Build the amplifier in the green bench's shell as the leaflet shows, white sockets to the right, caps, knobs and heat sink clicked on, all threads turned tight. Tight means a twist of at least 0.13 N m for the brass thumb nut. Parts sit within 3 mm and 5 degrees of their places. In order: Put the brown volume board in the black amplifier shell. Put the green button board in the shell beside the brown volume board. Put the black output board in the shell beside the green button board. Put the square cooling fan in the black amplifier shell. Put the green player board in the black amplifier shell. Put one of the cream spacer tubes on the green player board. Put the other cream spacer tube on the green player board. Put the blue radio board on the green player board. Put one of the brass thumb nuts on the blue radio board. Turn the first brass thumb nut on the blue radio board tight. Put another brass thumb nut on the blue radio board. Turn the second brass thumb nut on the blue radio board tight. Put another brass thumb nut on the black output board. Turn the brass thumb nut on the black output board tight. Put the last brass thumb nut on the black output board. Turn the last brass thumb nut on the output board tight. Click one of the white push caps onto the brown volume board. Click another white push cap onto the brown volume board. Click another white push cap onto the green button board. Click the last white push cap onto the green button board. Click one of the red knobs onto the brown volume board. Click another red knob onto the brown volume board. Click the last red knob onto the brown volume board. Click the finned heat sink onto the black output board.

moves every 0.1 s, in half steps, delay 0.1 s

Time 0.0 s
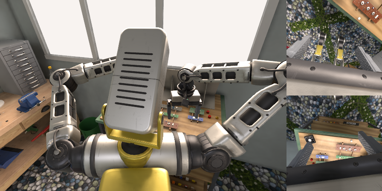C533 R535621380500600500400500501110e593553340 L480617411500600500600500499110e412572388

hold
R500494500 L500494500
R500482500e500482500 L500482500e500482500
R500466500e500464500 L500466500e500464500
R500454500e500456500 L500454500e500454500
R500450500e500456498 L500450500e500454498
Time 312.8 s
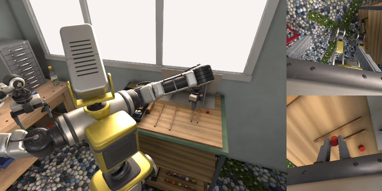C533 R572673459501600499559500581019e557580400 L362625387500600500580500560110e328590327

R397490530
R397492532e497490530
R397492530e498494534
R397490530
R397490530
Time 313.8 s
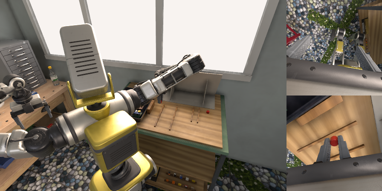C533 R516668475501600499559500581019e554576424 L362625387500600500580500560110e328590327

R397492530
R397490532
R397490532
R397490530
R399492531
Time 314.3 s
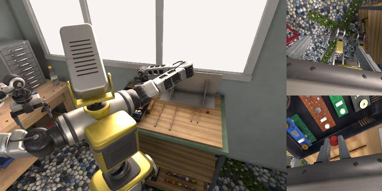C533 R489665484501600499559500581019e550593446 L362625387500600500580500560110e328590327

R397492530
R395494530
R397498530
R410518527
R427538522502500500500
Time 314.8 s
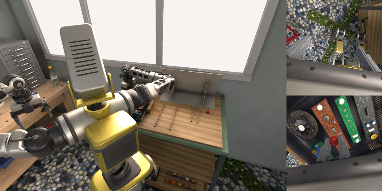C533 R461664492500600499559501581019e529624467 L362625387500600500580500560110e328590327

R457546511
R485544503
R500528500
R502510500
hold
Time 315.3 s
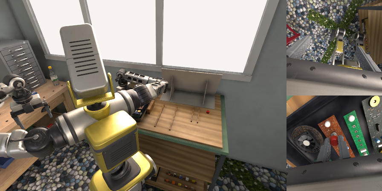C533 R454673494500600500559500581019e520632470 L362625387500600500580500560110e328590327

hold
R500504498
R499508496
R500514498
R500518498
R500520500
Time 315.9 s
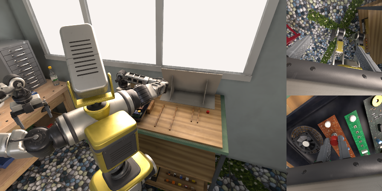C533 R454676494500600500559500581019e520632469 L362625387500600500580500560110e328590327

R500516500
R500510500
hold
hold
hold
R500508500
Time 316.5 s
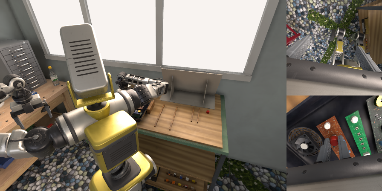C533 R454678494500600500559500581019e520633469 L362625387500600500580500560110e328590327

R500514500
R500518500
R500520500
R500520500
hold
